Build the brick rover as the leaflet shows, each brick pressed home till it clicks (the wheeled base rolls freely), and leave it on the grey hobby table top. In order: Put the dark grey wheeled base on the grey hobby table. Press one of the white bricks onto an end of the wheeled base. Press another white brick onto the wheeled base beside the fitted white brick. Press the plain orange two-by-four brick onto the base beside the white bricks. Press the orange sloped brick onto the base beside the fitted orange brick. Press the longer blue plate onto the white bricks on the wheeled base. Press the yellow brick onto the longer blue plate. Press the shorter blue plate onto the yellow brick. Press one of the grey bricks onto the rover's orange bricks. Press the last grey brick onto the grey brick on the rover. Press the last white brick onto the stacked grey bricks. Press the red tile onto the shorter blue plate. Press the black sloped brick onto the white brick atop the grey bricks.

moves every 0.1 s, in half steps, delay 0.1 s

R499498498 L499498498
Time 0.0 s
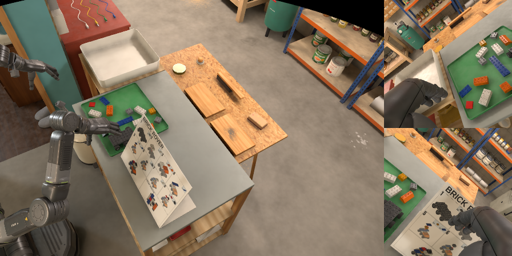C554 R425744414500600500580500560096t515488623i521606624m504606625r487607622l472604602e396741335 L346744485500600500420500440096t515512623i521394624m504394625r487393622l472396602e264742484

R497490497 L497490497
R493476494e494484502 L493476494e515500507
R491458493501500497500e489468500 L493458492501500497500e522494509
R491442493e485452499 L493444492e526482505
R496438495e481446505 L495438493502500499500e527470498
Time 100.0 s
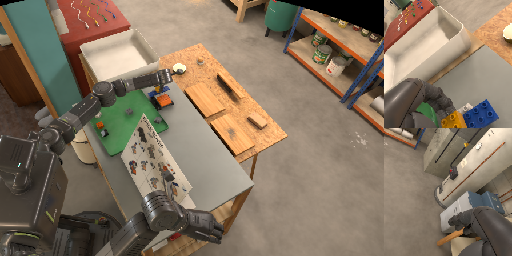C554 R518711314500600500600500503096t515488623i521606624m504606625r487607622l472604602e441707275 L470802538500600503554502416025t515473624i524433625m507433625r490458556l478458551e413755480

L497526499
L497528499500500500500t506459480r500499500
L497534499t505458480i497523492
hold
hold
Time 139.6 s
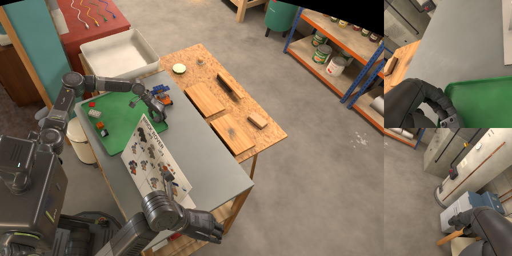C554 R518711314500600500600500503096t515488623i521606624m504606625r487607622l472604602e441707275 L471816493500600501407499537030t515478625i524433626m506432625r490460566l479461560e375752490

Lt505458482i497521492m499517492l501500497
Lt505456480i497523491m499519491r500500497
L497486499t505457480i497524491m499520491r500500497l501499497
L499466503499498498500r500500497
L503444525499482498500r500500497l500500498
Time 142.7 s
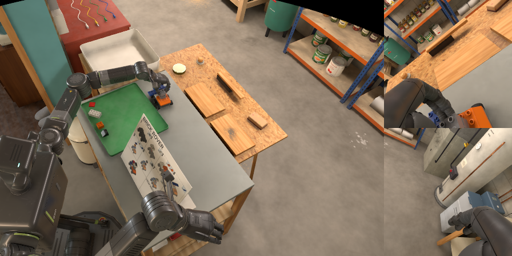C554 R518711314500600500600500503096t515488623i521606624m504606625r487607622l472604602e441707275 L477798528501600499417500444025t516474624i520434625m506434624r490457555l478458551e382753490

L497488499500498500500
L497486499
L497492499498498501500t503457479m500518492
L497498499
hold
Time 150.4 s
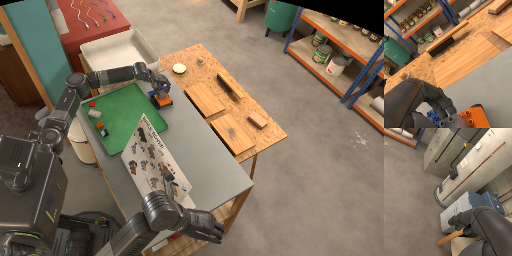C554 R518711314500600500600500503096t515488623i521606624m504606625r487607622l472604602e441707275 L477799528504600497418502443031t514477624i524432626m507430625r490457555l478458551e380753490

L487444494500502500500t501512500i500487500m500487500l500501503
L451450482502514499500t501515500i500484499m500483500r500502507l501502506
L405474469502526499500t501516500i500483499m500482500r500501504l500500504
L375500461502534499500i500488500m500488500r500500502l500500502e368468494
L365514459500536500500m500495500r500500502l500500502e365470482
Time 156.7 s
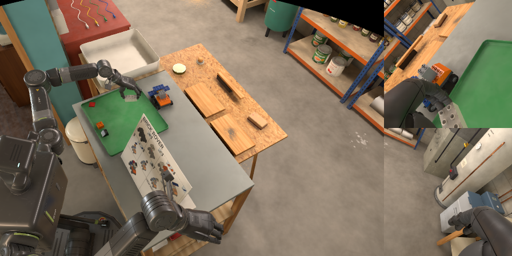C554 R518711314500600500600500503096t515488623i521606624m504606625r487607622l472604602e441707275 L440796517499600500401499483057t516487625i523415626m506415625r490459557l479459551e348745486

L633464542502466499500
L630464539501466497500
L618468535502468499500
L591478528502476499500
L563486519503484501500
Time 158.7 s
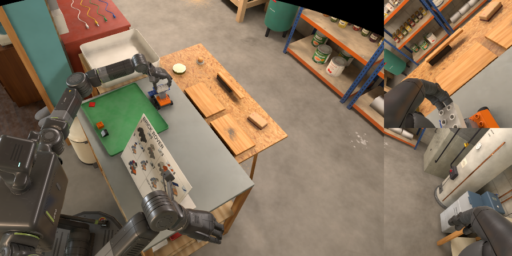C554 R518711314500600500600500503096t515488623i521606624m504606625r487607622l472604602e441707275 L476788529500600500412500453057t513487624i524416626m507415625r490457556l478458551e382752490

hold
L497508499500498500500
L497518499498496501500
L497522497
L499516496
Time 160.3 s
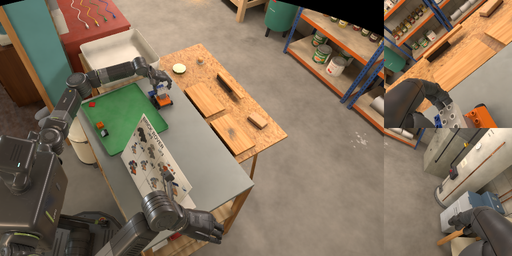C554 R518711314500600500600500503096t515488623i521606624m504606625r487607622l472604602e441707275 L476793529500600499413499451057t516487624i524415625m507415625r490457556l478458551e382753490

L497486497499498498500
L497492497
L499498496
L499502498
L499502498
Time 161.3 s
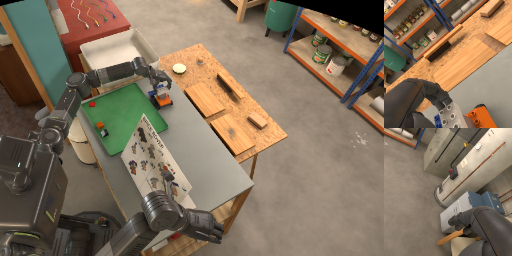C554 R518711314500600500600500503096t515488623i521606624m504606625r487607622l472604602e441707275 L476793528500600499413500451057t516487624i524415625m507415625r490457556l478458551e381753490

L499492498
L499486498
L499486498502500499500
hold
L497498497
L497500497
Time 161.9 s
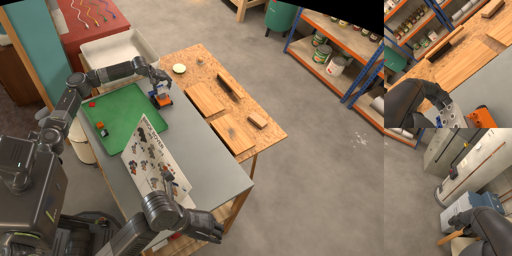C554 R518711314500600500600500503096t515488623i521606624m504606625r487607622l472604602e441707275 L476792529501600500413500451057t516487624i524415625m507415625r490457556l478458551e382752490

L499502496
L499502498
L499502498
L497502499
hold
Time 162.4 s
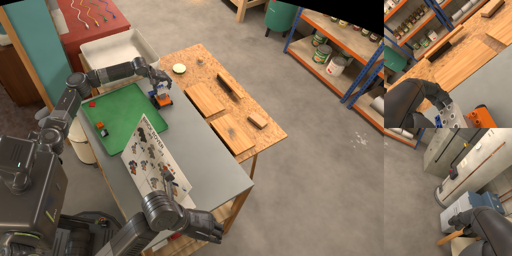C554 R518711314500600500600500503096t515488623i521606624m504606625r487607622l472604602e441707275 L476793529501600500413500451057t516487624i524415625m507415625r490457556l478458551e381753490

hold
hold
L497490497
L497484499
L499472498
L499468498
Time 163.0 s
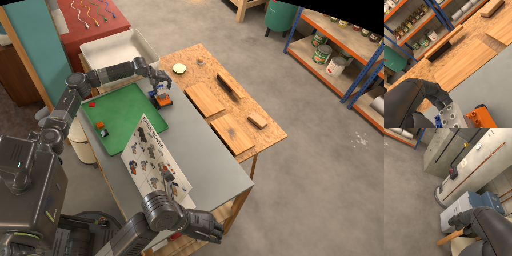C554 R518711314500600500600500503096t515488623i521606624m504606625r487607622l472604602e441707275 L476792529500600500413500451057t516487624i524415625m507415625r490457556l478458551e382752490

L499472496
L499482496
hold
hold
hold
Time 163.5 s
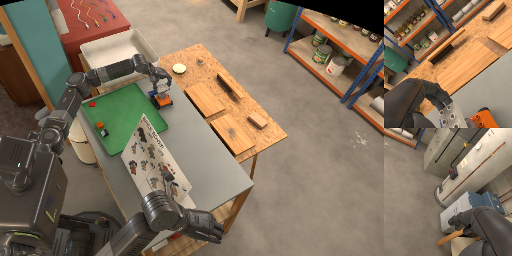C554 R518711314500600500600500503096t515488623i521606624m504606625r487607622l472604602e441707275 L476788528501600500413500451057t516487624i524415625m507415625r490457556l478458551e382752490

L496510500501502502500
L496522501501506502500
L496526501
L498518501
L497508499
L499504496
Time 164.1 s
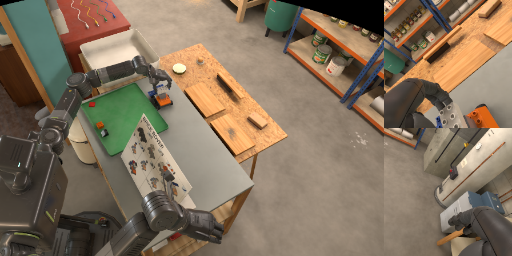C554 R518711314500600500600500503096t515488623i521606624m504606625r487607622l472604602e441707275 L476793529499600500412499453057t516487624i524415625m507415625r490457556l478458551e382753490

L499502496
L499502496
hold
hold
hold
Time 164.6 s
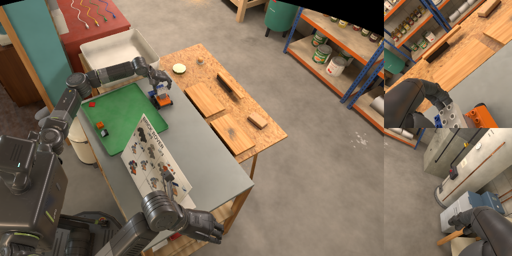C554 R518711314500600500600500503096t515488623i521606624m504606625r487607622l472604602e441707275 L476793529500600500412500453057t516487624i524415625m507415625r490457556l478458551e382753490

L497506499
L497512499
L497516499
L497520499
L497524499
L497524499
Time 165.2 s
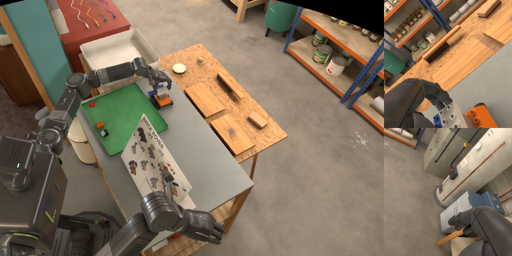C554 R518711314500600500600500503096t515488623i521606624m504606625r487607622l472604602e441707275 L476794529501600500412501453057t516488624i524416625m507416625r490457556l478458551e382753490

hold
hold
L498518501
L498510501
L498504501
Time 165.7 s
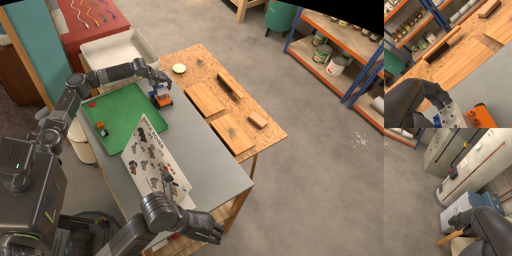C554 R518711314500600500600500503096t515488623i521606624m504606625r487607622l472604602e441707275 L476794529501600500412501453057t516487624i524416625m507416625r490457556l478458551e382753490

L498502501
L497500499
hold
hold
Lt502464491i498518498m499519496
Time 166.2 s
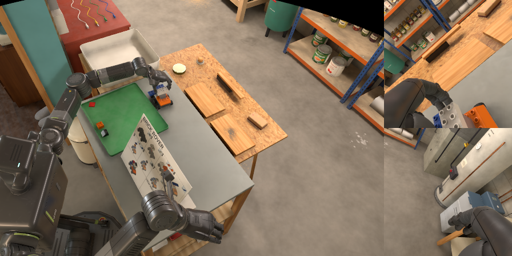C554 R518711314500600500600500503096t515488623i521606624m504606625r487607622l472604602e441707275 L476794529500600500412500453057t516487624i524416625m507416625r490457556l478458551e382753490

Lt500487499i499506500m500507499
L499498498t500501500i500499500m500499500
L497496499t500501500m500499500
L497494499t500501500i500498500m500498500
L497488497t500501500i500498500m500498500
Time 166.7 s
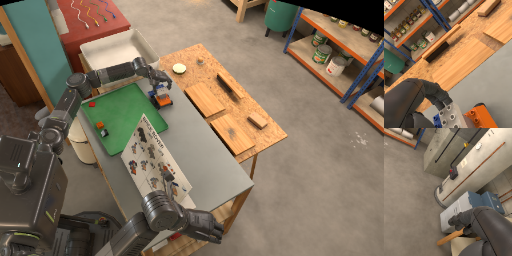C554 R518711314500600500600500503096t515488623i521606624m504606625r487607622l472604602e441707275 L476794529500600500412500453062t516490624i524414625m507414625r490457556l478458551e382753490

L494466496t500505499i500494500m500495500r500501501l500501501
L485444495t500511499i500490500m500490500r500501502
L446444492499506498500t500508500i500493500m500493500r500502506l500501504
L401462488499510498500t500504501i500498500m499497500r500501504l500501504
L365488486501512497500t500499501i500503500m499502500r500503505l501501506e360472497
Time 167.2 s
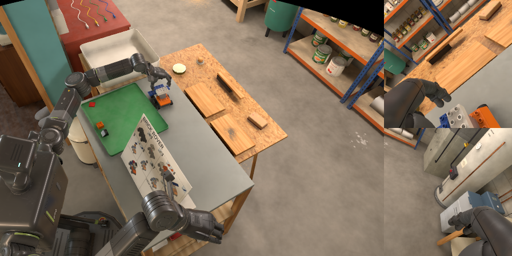C554 R518711314500600500600500503096t515488623i521606624m504606625r487607622l472604602e441707275 L470786528500600500411500455080t515500624i524404626m507405625r490459560l478460553e373750490

L355502484501514497500i500504500m500504500r500502503e353470482
L354512482499514496500m500503500r500501503l501501504e357476470
L356514481499514498500r500500502l500500502e366480460
L359520482499514498500
L361528481499514498500r500499501l500500501
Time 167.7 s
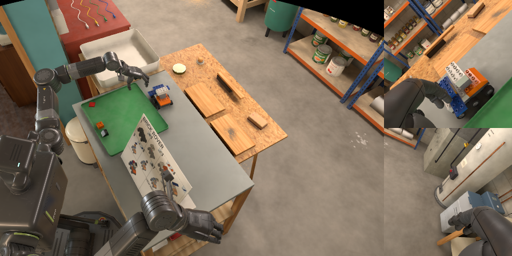C554 R518711314500600500600500503096t515488623i521606624m504606625r487607622l472604602e441707275 L437787525502600501407503464075t515498625i524408626m506408625r490461564l479461559e340745483

L363542483499514498500r500499501
L366550484501514497500r500499501
L368556485501514497500e412540437
L372558484501514497500
L375558485499514498500
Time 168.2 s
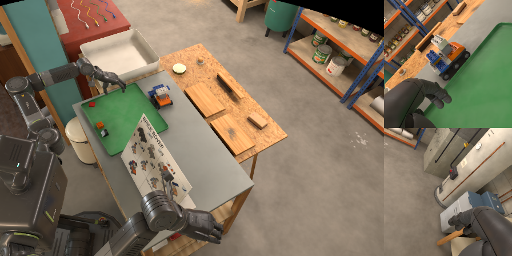C554 R518711314500600500600500503096t515488623i521606624m504606625r487607622l472604602e441707275 L406798522505600501403505475075t515498625i524408626m506408625r490460566l479461560e317751468

L379554485499514498500
L400544488499512498500
L426534489502508499500
L459522494
L486510497501502502500
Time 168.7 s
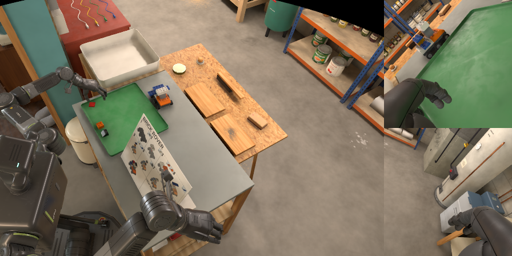C554 R517711314500600500600500503096t515488623i521606624m504606625r487607622l472604602e441707275 L383809519507600501402507484075t515498625i524408626m506408625r490460566l479461560e307759458

L500502500
hold
hold
L501498497
hold
hold
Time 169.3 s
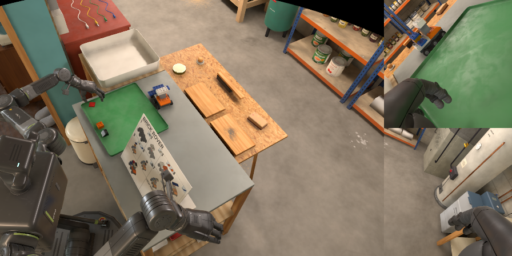C554 R517711314500600500600500503096t515488623i521606624m504606625r487607622l472604602e441707275 L381811519507600501401507485075t515498625i524408626m506408625r490460566l479461560e307760457

hold
L504500499
hold
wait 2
L501512497
L499526498
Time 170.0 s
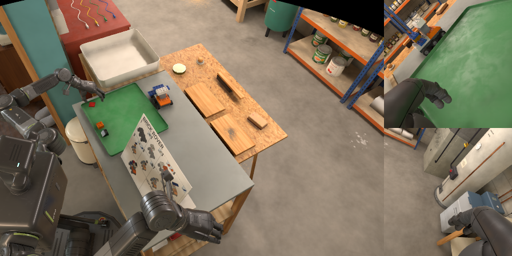C554 R517711314500600500600500503096t515488623i521606624m504606625r487607622l472604602e441707275 L381811519507600501401507485075t515498625i524408626m506408625r490460566l479461560e307760457

L497530499
L502522499
L510510498
L520504497
L530498495
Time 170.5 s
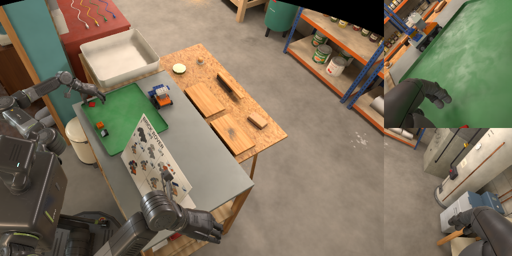C554 R517711314500600500600500503096t515488623i521606624m504606625r487607622l472604602e441707275 L381817519507600501401507484075t515498625i524408626m506408625r490460566l479461560e307762457

L534498494
L535498496
L530498495
L520496497
hold
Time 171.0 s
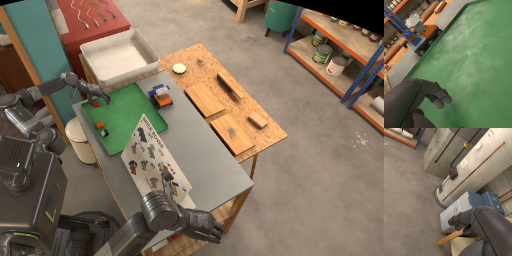C554 R517711314500600500600500503096t515488623i521606624m504606625r487607622l472604602e441707275 L389817518507600501401507485075t515498625i524408626m506408625r490460566l479461560e310761461

L499490498
L493484498500496500500
L478478499498476507500
L468478499497456514500
L472484500498460511500
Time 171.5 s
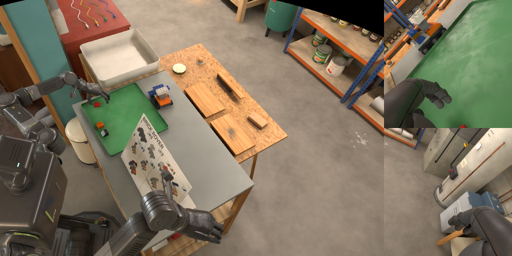C554 R517711314500600500600500503096t515488623i521606624m504606625r487607622l472604602e441707275 L385814518502600501404502472075t515498625i524408626m506408625r490460566l479461560e308755459

hold
L499498498
hold
hold
Li500499500m500501500
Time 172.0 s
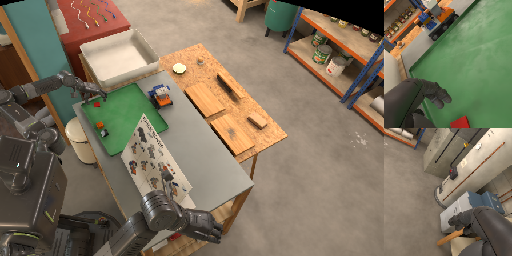C554 R517711314500600500600500503096t515488623i521606624m504606625r487607622l472604602e441707275 L383813519500600500407501463075t515498625i524408626m506408625r490460566l479461560e307752458

Lt500503500i498496500m499512499
Lt500508500i495491500m498532484
Lt500512499i493488499m499545461
Lt500511498i493491498m501534454
hold
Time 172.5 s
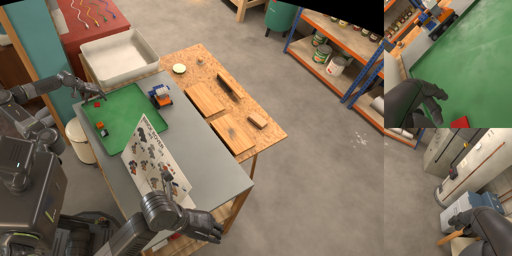C554 R517711314500600500600500503096t515488623i521606624m504606625r487607622l472604602e441707275 L383813518500600500407501463070t515509624i517396624m505453590r490460566l479461560e307752457

Lt500503499
Lm500501495
hold
hold
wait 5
L501500497500504500500t500492502i500508502
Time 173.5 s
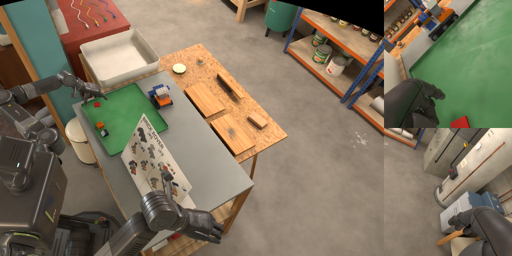C554 R517711314500600500600500503096t515488623i521606624m504606625r487607622l472604602e441707275 L383813518500600500407501463072t515513623i515395624m506457574r490460566l479461560e307752457

L501504497500510500500t500486502i500513502
L501508497500514500500t500485500i500516497
L500510496500514500500t500488496i500511494
L500508496501514502500t500490490i500510488
L500508496501514502500t501488483i501511485
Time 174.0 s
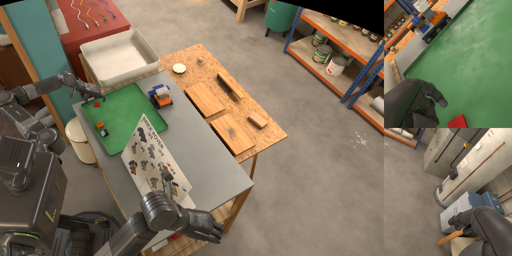C554 R517711314500600500600500503096t515488623i521606624m504606625r487607622l472604602e441707275 L383815518501600500404501471045t515495622i515413621m506457574r490460566l479461560e307754458

L503506497t500490486i501510488
L502506499t500495492i501503494
Lt500496497i500501499
Lt500497499i500502499m500500499l500500499
L501498497t500498499i500501500m501500500l501500500
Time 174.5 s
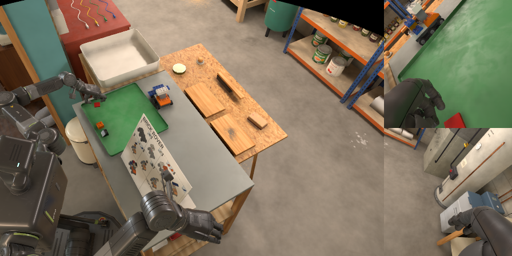C554 R517711314500600500600500503096t515488623i521606624m504606625r487607622l472604602e441707275 L383817518500600500403500476027t516482607i516424608m506457574r490460566l479461560e308756459

hold
hold
L501512497
L501524497
L502528499
L502520499
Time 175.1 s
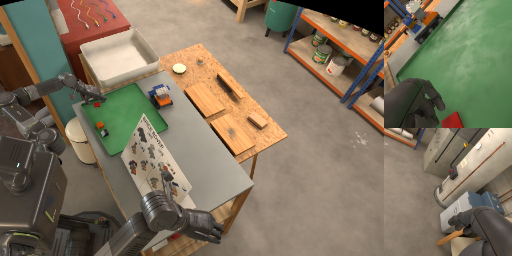C554 R517711314500600500600500503096t515488623i521606624m504606625r487607622l472604602e441707275 L383820518500600500403500476026t516482606i516425608m507457574r490460566l479461560e308758459

L502512499
L501506497
hold
hold
Lt501496500i501505500
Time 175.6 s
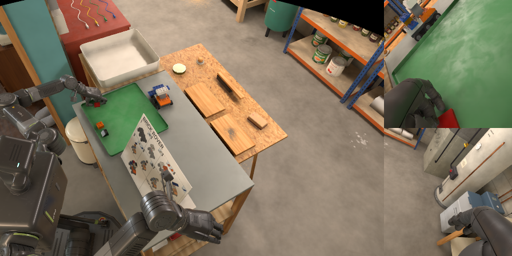C554 R517711314500600500600500503096t515488623i521606624m504606625r487607622l472604602e441707275 L383822518500600501403500476026t516482606i516425607m507457574r490460566l479461560e308759459

hold
hold
Lt500498500i500504500
Li500504501
Lt499500500i500504501
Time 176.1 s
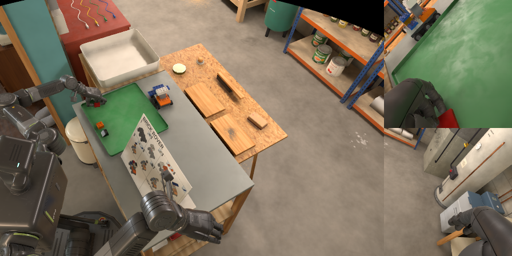C554 R517711314500600500600500503096t515488623i521606624m504606625r487607622l472604602e441707275 L383823518500600500403500476019t517477606i517431607m507457574r490460566l479461560e308759459

Lt499504500i500504501
Lt500504500i501505500
Lt500497499i500502499
Lt501491499i501504498m500500497r500500498l500500498
Lt501488498i501506497r500500497l500500497
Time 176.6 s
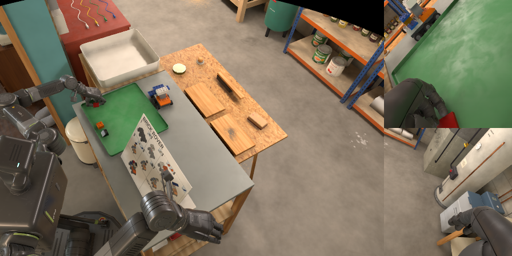C554 R517711314500600500600500503096t515488623i521606624m504606625r487607622l472604602e441707275 L383823518500600500403500476017t516478606i518435607m507457574r490460565l479461559e308759459

Li501508497m500500497
L504488499t501490497i502510496m500500497r500500497l501500497
L509470501m500500497r500500497
L532454505500498500500m500500497l501500498
L568448515500496500500m500500497r500500497l500500498
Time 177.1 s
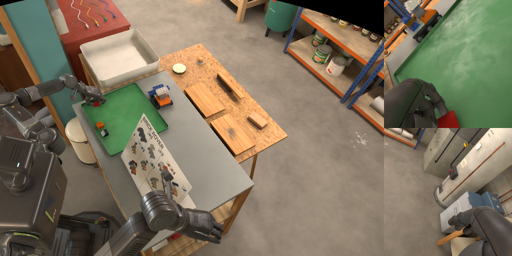C554 R517711314500600500600500503096t515488623i521606624m504606625r487607622l472604602e441707275 L385818519500600500403500476016t517476607i518434608m507457569r491460561l480461555e309756460

L602454522500492500500
L622460529500490500500m500500497r499500497l500500498
L631464530500490500500e586480575
L633464531500490500500m500500497r499499498l500499498e590486569
L631464530502488499500
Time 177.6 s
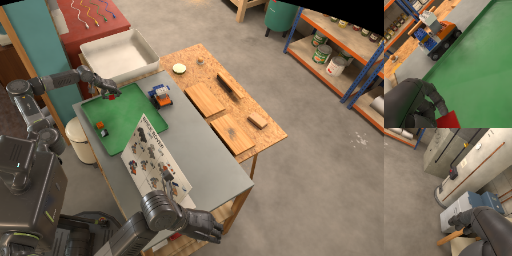C554 R518711314500600500600500503096t515488623i521606624m504606625r487607622l472604602e441707275 L412809525500600500405500469016t517476608i518434608m507457565r490460558l479460552e326750476

L629464531502488499500
L629466531502488499500m500499499r500498499l500499499
L631466530502490499500
L628466529502490499500
L628464529502490499500
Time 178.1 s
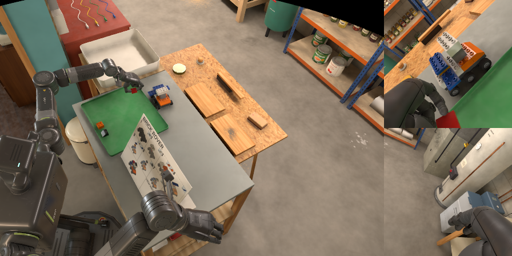C554 R518711314500600500600500503096t515488623i521606624m504606625r487607622l472604602e441707275 L440802532500600500408500461016t517476608i518434608m507456563r490458556l478459551e346749486

L624466529502490499500
L617468527502490499500
L598474523502490499500
L570484517
L540492511502496499500
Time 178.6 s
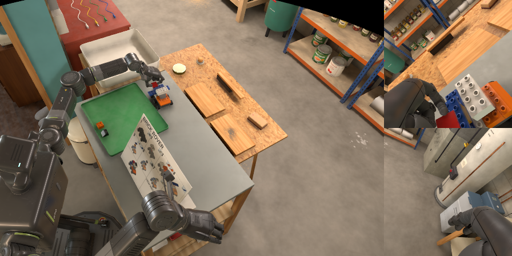C554 R518711314500600500600500503096t515488623i521606624m504606625r487607622l472604602e441707275 L467796538500600500411500454016t517476608i518434608m507456563r490458556l478459551e375751490

L517496504
hold
hold
L497498497
hold
hold
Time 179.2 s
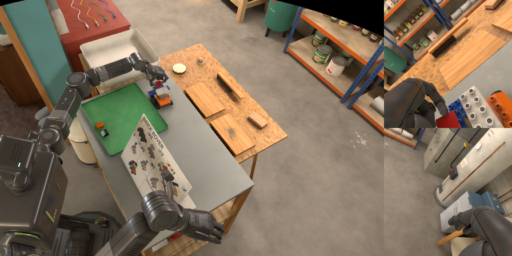C554 R518711314500600500600500503096t515488623i521606624m504606625r487607622l472604602e441707275 L471796540500600500412500453016t517476608i518434608m507456563r490458556l478459551e382752490

hold
hold
L497496497
L495496498
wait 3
L498508501478496499500t499491495i501510496m500499500r500499500l500499500
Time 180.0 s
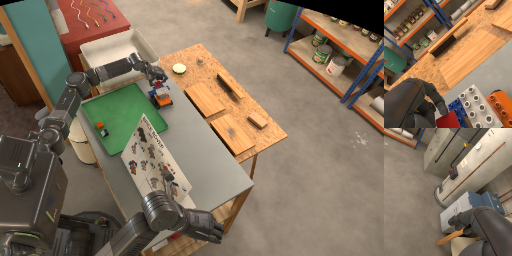C554 R518711314500600500600500503096t515488623i521606624m504606625r487607622l472604602e441707275 L470796540500600500412500453016t517476608i518434608m507456563r490458556l478459551e381752490

L500518504461494498500
L501522504463496499500
L502516499
L499508496
L497502497
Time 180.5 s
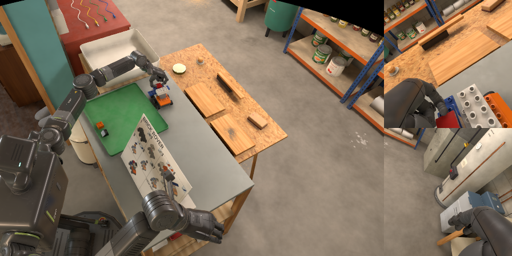C554 R518711315500600500600500503096t515488623i521606624m504606625r487607622l472604602e441707275 L471800540501598481413491452016t517475607i518433609m507455563r490457556l478458551e389753489

L497500497
hold
hold
hold
hold
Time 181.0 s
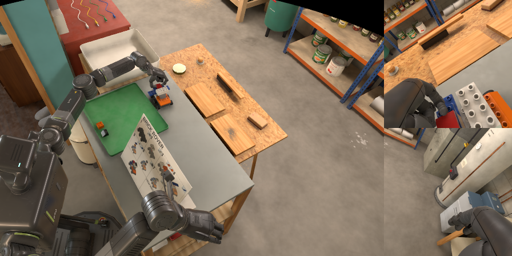C554 R518711314500600500600500503096t515488623i521606624m504606625r487607622l472604602e441707275 L471801540501598481413491452016t516475607i518433609m507455563r490457556l478458551e389753489

hold
L497490497
L497486499
L497486497499496498500
hold
L497498497500496500500
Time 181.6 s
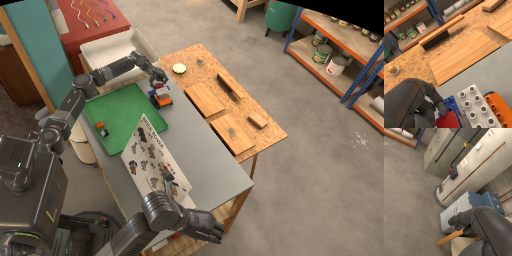C554 R518711314500600500600500503096t515488623i521606624m504606625r487607622l472604602e441707275 L471799539501598481413492451016t516475607i518433609m507455563r490457556l478458551e389753489

L497502497
L499502496
L499502496
hold
L497500499
